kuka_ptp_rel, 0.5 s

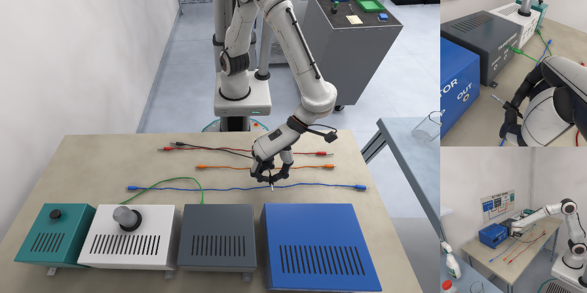R joints -27 16 107 -70 73 122, 638 115 924, 37 5 -93, 15 -99 1, 0, tips 29 52 154, 26 80 157, 9 64 89, -14 61 80, -31 59 72. Torso joints 427. Base. Camera 955 -2 1564, -58 -7 -81, -3 100 -6

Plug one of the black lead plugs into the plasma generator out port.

PTP_REL {A1 -0.40, A2 9.65, A3 -9.97, A4 0.28, A5 6.57, A6 2.08}
GRIP(0.6)
